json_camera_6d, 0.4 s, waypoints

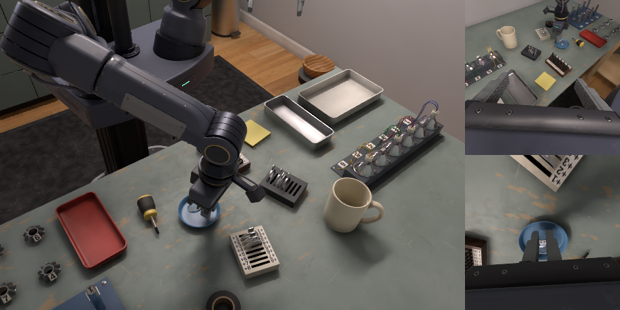R -51 115 766, -16 64 75, -49 61 -62, 11. L 104 -362 889, -11 97 -20, -99 -10 5, 110. Camera 666, 5 -69 -72
{"right": {"position": [-0.051, 0.115, 0.766], "rotation": [0.855, 0.472, -0.218, -0.494, 0.608, -0.622], "gripper": 0.011}, "left": {"position": [0.104, -0.362, 0.889], "rotation": [-0.033, -0.201, -0.979, -0.993, -0.101, 0.054], "gripper": 0.110}}

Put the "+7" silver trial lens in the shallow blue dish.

{"right": {"position": [-0.051, 0.119, 0.773], "rotation": [0.855, 0.472, -0.217, -0.494, 0.608, -0.622], "gripper": 0.000}, "left": {"position": [0.105, -0.362, 0.888], "rotation": [-0.034, -0.201, -0.979, -0.993, -0.100, 0.055], "gripper": 0.110}}
